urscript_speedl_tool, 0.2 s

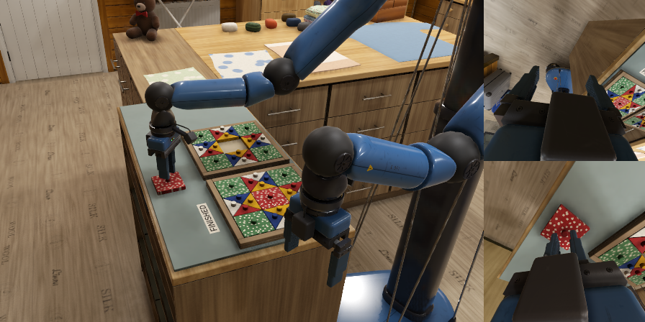R -195 676 1002, 0 100 0, 32 0 95, 23. L 133 558 555, 0 100 0, -62 0 79, 94. Base. Camera 1610, 1 54 84, 100 -2 0

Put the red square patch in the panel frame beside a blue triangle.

speedl(in_tool([0.001, 0.001, 0.068, 0.00, 0.00, 0.00]), a=5) # right
rq_move(191) # right
speedl(in_tool([0.000, 0.000, 0.000, 0.00, 0.00, 0.00]), a=5) # left
rq_move(0) # left
set_base([0.000, 0.000, 0.00])
